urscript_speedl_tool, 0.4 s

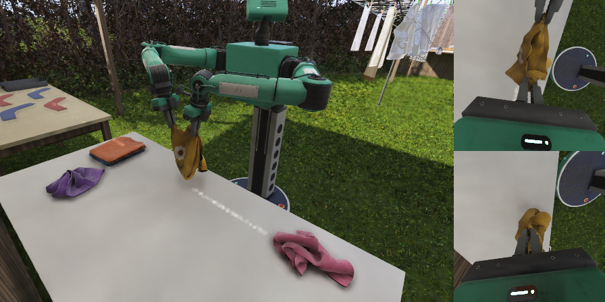R -224 402 925, 18 97 -13, 58 0 82, 7. L -118 398 847, -19 97 12, 57 1 82, 7. Base. Camera 1461, 1 49 87, 100 -3 0

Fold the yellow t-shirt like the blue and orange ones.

speedl(in_tool([-0.001, -0.001, 0.001, 0.00, 0.00, 0.00]), a=5) # right
rq_move(240) # right
speedl(in_tool([-0.001, -0.001, 0.000, 0.00, 0.00, 0.00]), a=5) # left
rq_move(240) # left
set_base([-0.038, 0.169, -0.020])
